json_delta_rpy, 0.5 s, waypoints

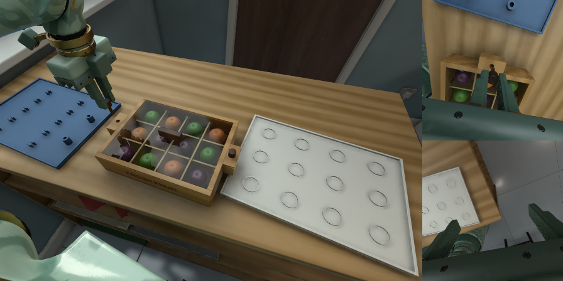R 542 -384 303, 0 0 -100, 0 -100 0, 110. L 401 402 131, 0 0 -100, 99 10 0, 15. Base. Head 26 52. Camera 188 33 441, 55 27 -79, 44 -90 0

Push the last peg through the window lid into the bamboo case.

{"right": {"position": {"x": 0.0, "y": -0.1, "z": 0.2}, "rotation": {"roll": 0.0, "pitch": -0.1, "yaw": 0.0}}, "left": {"position": {"x": -0.1, "y": -5.5, "z": -14.8}, "rotation": {"roll": -0.3, "pitch": 0.7, "yaw": 0.0}, "grip": 0.00}}
